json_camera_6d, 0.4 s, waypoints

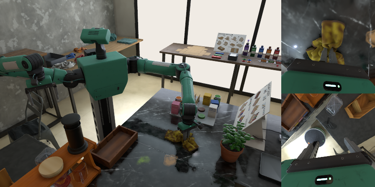R -496 34 1006, 3 87 49, -87 26 -41, 110. L 280 274 1197, 3 88 48, -88 25 -40, 8. Base. Camera 863, -3 -87 -49
{"right": {"position": [-0.496, 0.034, 1.006], "rotation": [0.486, 0.416, -0.768, -0.873, 0.261, -0.411], "gripper": 0.110}, "left": {"position": [0.280, 0.274, 1.197], "rotation": [0.473, 0.412, -0.779, -0.881, 0.249, -0.403], "gripper": 0.008}, "base": [0.000, 0.000, 0.000]}

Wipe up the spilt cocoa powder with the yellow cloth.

{"right": {"position": [-0.497, 0.036, 1.004], "rotation": [0.487, 0.416, -0.768, -0.873, 0.260, -0.412], "gripper": 0.110}, "left": {"position": [0.265, 0.305, 1.151], "rotation": [0.474, 0.421, -0.773, -0.880, 0.261, -0.397], "gripper": 0.004}, "base": [-0.001, 0.000, 0.001]}
